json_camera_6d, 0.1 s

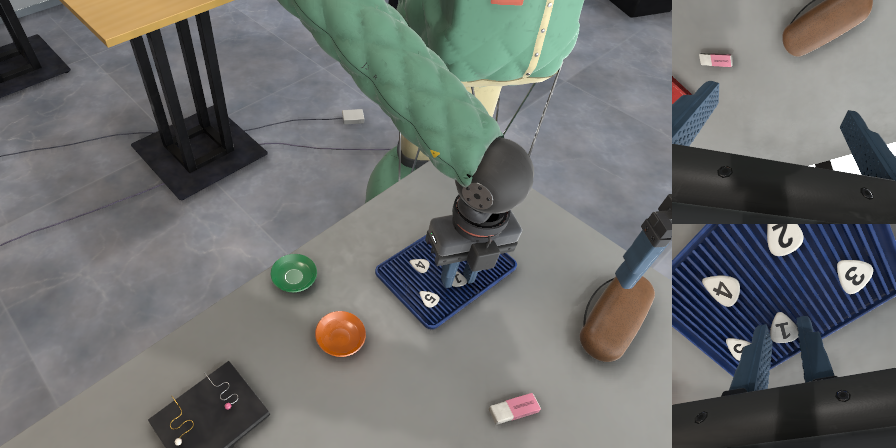R 180 76 768, -1 63 77, 97 -17 16, 25. L 353 46 529, -1 63 77, 99 -8 8, 110. Camera 670, 1 -63 -77
{"right": {"position": [0.180, 0.076, 0.768], "rotation": [-0.232, -0.755, 0.614, 0.973, -0.171, 0.156], "gripper": 0.025}, "left": {"position": [0.353, 0.046, 0.529], "rotation": [-0.108, -0.770, 0.628, 0.994, -0.076, 0.077], "gripper": 0.110}}

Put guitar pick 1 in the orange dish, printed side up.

{"right": {"position": [0.149, 0.075, 0.743], "rotation": [-0.267, -0.748, 0.608, 0.964, -0.199, 0.178], "gripper": 0.000}, "left": {"position": [0.353, 0.045, 0.529], "rotation": [-0.107, -0.770, 0.628, 0.994, -0.076, 0.076], "gripper": 0.110}}
